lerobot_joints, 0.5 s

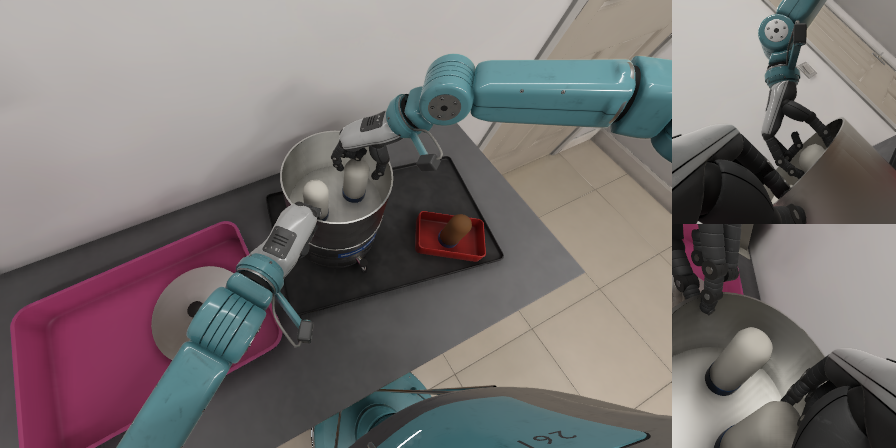R joints 87 26 -100 80 87 -41 -1, 544 -52 230, 0 -1 -100, 56 83 -1, 36, tips 16 12 124, 16 81 125, 6 44 74. L joints 17 37 -39 120 23 -31 16, 456 63 240, 46 -40 -79, -60 52 -61, 0, tips 16 -39 124, 16 -54 125, 7 -45 63. Torso joints 426. Base. Camera 227 112 707, 41 -16 -90, -32 -95 2
{"right_j1.pos": 86.7, "right_j2.pos": 26.4, "right_j3.pos": -99.5, "right_j4.pos": 80.3, "right_j5.pos": 87.1, "right_j6.pos": -40.6, "right_j7.pos": -1.3, "right_grip.pos": 37, "right_thumb_x.pos": 15.6, "right_thumb_y.pos": 11.8, "right_thumb_z.pos": 124.4, "right_index_x.pos": 15.6, "right_index_y.pos": 81.5, "right_index_z.pos": 125.5, "right_middle_x.pos": 6.3, "right_middle_y.pos": 43.9, "right_middle_z.pos": 73.7, "left_j1.pos": 17.4, "left_j2.pos": 36.6, "left_j3.pos": -39.4, "left_j4.pos": 120.1, "left_j5.pos": 22.7, "left_j6.pos": -30.6, "left_j7.pos": 16.0, "left_grip.pos": 0, "left_thumb_x.pos": 15.6, "left_thumb_y.pos": -39.4, "left_thumb_z.pos": 123.5, "left_index_x.pos": 16.3, "left_index_y.pos": -54.5, "left_index_z.pos": 124.6, "left_middle_x.pos": 6.6, "left_middle_y.pos": -45.0, "left_middle_z.pos": 62.6, "t1.pos": 425.6, "forward.pos": 0.0, "left.pos": 0.0, "turn_left.pos": 0.0}

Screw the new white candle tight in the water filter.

{"right_j1.pos": 79.0, "right_j2.pos": 18.7, "right_j3.pos": -83.8, "right_j4.pos": 58.3, "right_j5.pos": 108.8, "right_j6.pos": -61.9, "right_j7.pos": -57.9, "right_grip.pos": 28, "right_thumb_x.pos": 15.1, "right_thumb_y.pos": 17.9, "right_thumb_z.pos": 124.4, "right_index_x.pos": 14.6, "right_index_y.pos": 74.7, "right_index_z.pos": 125.5, "right_middle_x.pos": 6.3, "right_middle_y.pos": 43.9, "right_middle_z.pos": 73.8, "left_j1.pos": 17.1, "left_j2.pos": 36.5, "left_j3.pos": -39.3, "left_j4.pos": 119.9, "left_j5.pos": 22.5, "left_j6.pos": -29.9, "left_j7.pos": 15.8, "left_grip.pos": 0, "left_thumb_x.pos": 17.6, "left_thumb_y.pos": -53.7, "left_thumb_z.pos": 118.4, "left_index_x.pos": 20.5, "left_index_y.pos": -34.6, "left_index_z.pos": 115.7, "left_middle_x.pos": 6.6, "left_middle_y.pos": -45.0, "left_middle_z.pos": 62.6, "t1.pos": 425.5, "forward.pos": 0.0, "left.pos": 0.0, "turn_left.pos": 0.0}
